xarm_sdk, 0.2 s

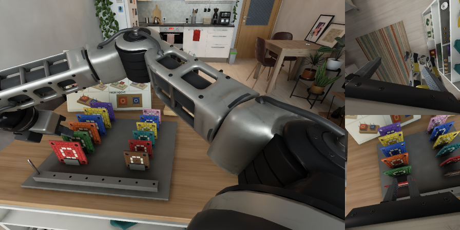R 559 -169 143, 29 -50 -82, -86 -51 0, 26. L 290 330 241, 0 0 -100, 0 -100 0, 110. Base. Head -53 34. Camera 93 -71 447, 49 -66 -56, -80 -60 0
right.set_servo_cartesian([558.9, -169.1, 143.4, 179.8, -35.2, -59.5])
right.set_gripper_position(201)
left.set_servo_cartesian([290.1, 329.7, 240.8, -179.9, -0.1, 0.0])
left.set_gripper_position(850)
base.move(0.0, 0.0, 0.0)
head.move(-53.4, 34.1)

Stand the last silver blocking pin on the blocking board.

right.set_servo_cartesian([572.3, -118.9, 143.1, 180.4, -35.1, -59.4])
left.set_servo_cartesian([290.3, 329.6, 240.8, -180.0, -0.1, 0.0])
head.move(-53.3, 34.1)
